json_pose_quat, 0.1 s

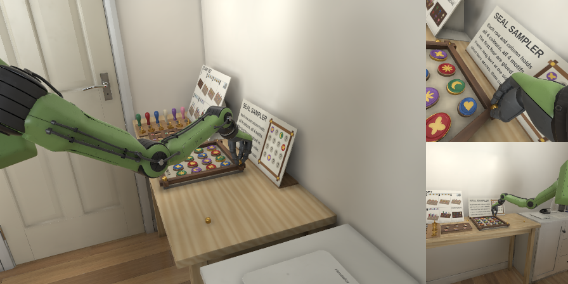R 720 -205 49, 0 0 -100, 99 -12 0, 7, tips 14 34 125, 24 57 125, 6 56 126, -10 43 56. Base. Camera -127 -817 561, 70 60 -39, 63 -77 -7
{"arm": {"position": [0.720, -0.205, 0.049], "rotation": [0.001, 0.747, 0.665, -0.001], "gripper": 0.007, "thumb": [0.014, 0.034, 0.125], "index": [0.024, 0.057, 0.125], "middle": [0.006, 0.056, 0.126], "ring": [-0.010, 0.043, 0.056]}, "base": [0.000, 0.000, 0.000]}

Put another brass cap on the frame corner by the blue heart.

{"arm": {"position": [0.720, -0.205, 0.047], "rotation": [0.000, 0.746, 0.665, 0.000], "gripper": 0.000, "thumb": [0.015, 0.050, 0.120], "index": [0.022, 0.049, 0.122], "middle": [0.006, 0.048, 0.123]}}
